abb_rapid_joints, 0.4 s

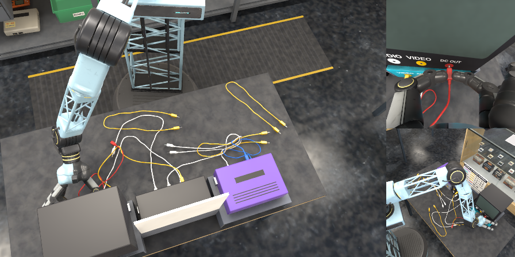R joints 4 69 -24 100 -38 -54 110, 867 -212 129, 79 12 -60, 27 -95 16, 7, tips 0 -18 158, 30 125 157, 0 12 161, -30 124 158. Torso joints 765. Base. Camera 1095 138 1374, -41 5 -91, 0 100 6
MoveAbsJ [4.1,69.3,-24.0,99.9,-38.3,-54.2,110.3], vmax, fine, tool0;
g_MoveTo 6.8;
Set_thumb [0.0,-18.0,157.8];
Set_index [30.3,125.1,156.5];
Set_middle [0.0,12.2,160.8];
Set_ring [-30.3,124.1,157.6];
Set_torso [765.1];
Set_base [0.0,0.0,0.0];

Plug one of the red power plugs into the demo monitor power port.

MoveAbsJ [4.0,69.5,-23.9,99.3,-38.2,-53.9,110.4], vmax, fine, tool0;
g_MoveTo 0.0;
Set_thumb [0.0,5.3,143.6];
Set_index [30.3,111.8,167.1];
Set_middle [0.0,-21.5,134.1];
Set_ring [-30.3,111.7,167.4];
Set_base [0.3,0.0,0.0];
